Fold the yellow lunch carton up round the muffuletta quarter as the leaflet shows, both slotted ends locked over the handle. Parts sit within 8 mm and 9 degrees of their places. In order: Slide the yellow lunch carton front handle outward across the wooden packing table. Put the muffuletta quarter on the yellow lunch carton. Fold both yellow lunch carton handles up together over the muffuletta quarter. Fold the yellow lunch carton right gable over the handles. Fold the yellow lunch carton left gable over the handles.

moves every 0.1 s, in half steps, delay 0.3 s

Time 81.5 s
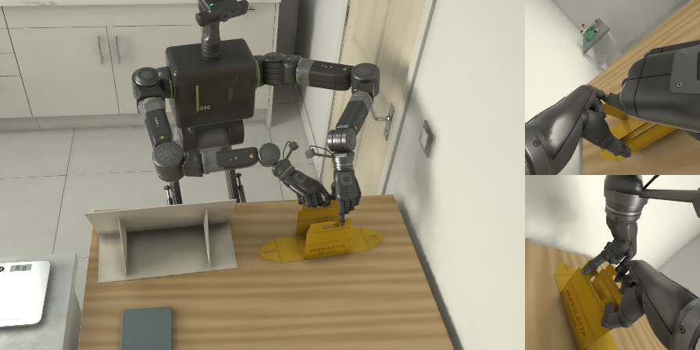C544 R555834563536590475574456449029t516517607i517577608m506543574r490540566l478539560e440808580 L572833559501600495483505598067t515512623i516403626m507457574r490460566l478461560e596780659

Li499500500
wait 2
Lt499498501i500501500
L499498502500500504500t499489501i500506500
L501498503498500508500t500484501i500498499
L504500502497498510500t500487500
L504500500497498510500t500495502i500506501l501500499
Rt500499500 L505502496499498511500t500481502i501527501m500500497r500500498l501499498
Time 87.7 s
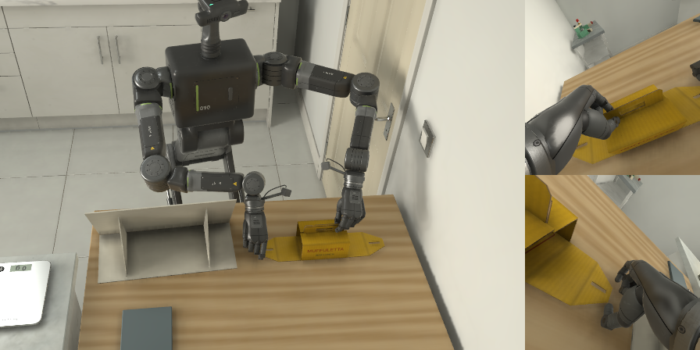C544 R511869547498600500512500401030t516516607i516578608m506543574r490540566l478539560e430822582 L573849555475596490485506599000t517458621i517446624m506455563r490458556l478459551e597790660

R504504502
R508502502i500501500
R512502504500500500500
hold
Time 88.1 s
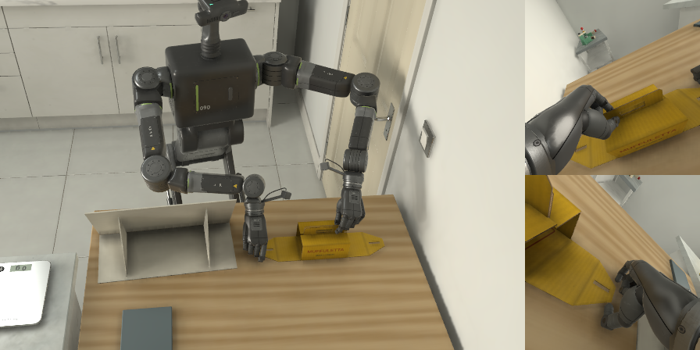C544 R512871547498600500512500401030t516516607i516578607m506543574r490540566l478539560e430822582 L573849555476596484485513598000t517457621i516446624m506455563r490457556l478459551e597791662

hold
hold
Rt502499500
hold
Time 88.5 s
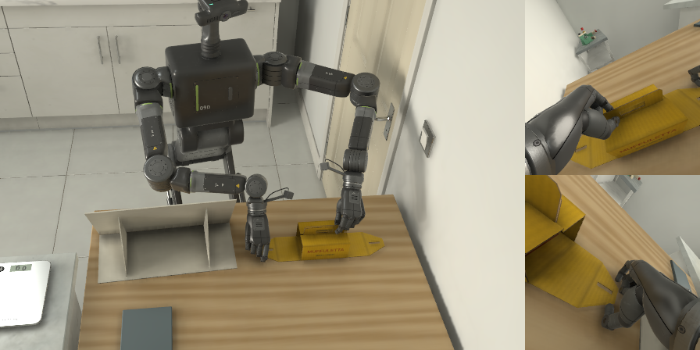C544 R514871547498600500512500401030t515516607i516578607m506543574r490540566l478539560e432822583 L573850555476596484485513598000t517457621i516446624m506455563r490457556l478459551e597792662

Ri500498500
Rt501501500 Lt502472484i508535477
R500502500t501505499i500496499m500500499r500500499l500500498
Rt502508499i501494499m500500497r500500497l501500497
R500500500t502508499i501494499
R499492502499500502500t502509499i501492499m500500497r500500497l501501497
R501482503499500506500t502509498m500500497r500500497
R505466503499500511500i501492498m500500497l501500498
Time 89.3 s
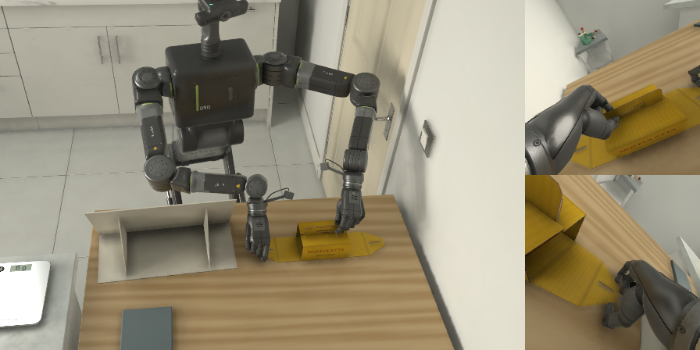C544 R514871547498600500512500401027t515518606i516576607m506544573r490540565l479539558e432822583 L573850555476596484485513598000t518457621i516446624m506455563r490457556l478459551e597792662

R510452503498500512500m500500497r500500497l500500498
R516446504497500514500
R520446504498500517500m500500497r500501497l500500498e546456502 Lt501473485
R525448504499500515500e553446503
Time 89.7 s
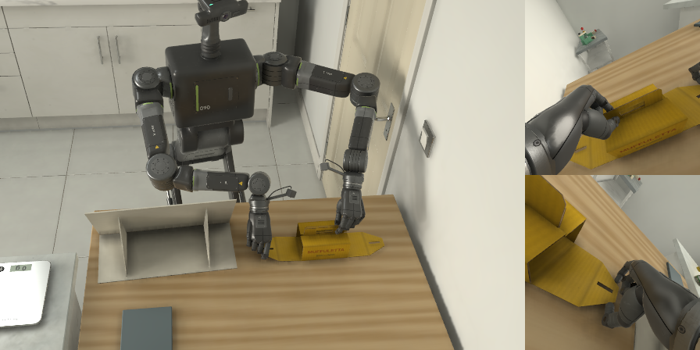C544 R514868547494600499512500401026t515518607i516575608m506544569r490540561l479540555e434820582 L573850555476596484485513598000t517457621i516446624m506455563r490457556l478459551e597792662

R528452506499500515500t502507498i501493498m500501497l500501498e554440506
R526464507498500512500e545450508
R518478505500500509500t503507498r500501499e532464508
R503498504502498501500e505482498
